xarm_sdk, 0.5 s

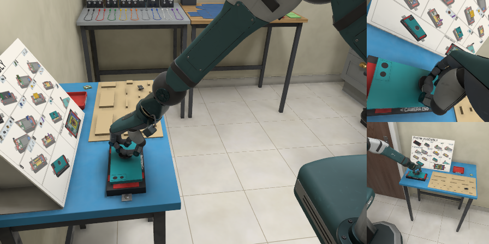R 328 553 39, 0 0 -100, 46 89 0, 0, tips 18 38 107, 19 52 108, 6 43 74. Base. Camera -327 482 542, 85 -9 -53, -9 -100 3
arm.set_servo_cartesian([327.9, 553.5, 38.5, -179.8, 0.0, 152.8])
arm.set_gripper_position(0)
arm.move_thumb(17.7, 38.0, 106.7)
arm.move_index(19.5, 51.7, 108.2)
arm.move_middle(6.3, 43.2, 73.7)
base.move(0.0, 0.0, 0.0)

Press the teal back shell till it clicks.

arm.set_servo_cartesian([327.3, 548.9, 19.6, -179.8, 0.0, 152.8])
arm.set_gripper_position(3)
arm.move_thumb(19.1, 50.4, 99.7)
arm.move_index(21.2, 41.0, 100.5)
arm.move_middle(6.3, 43.2, 70.7)
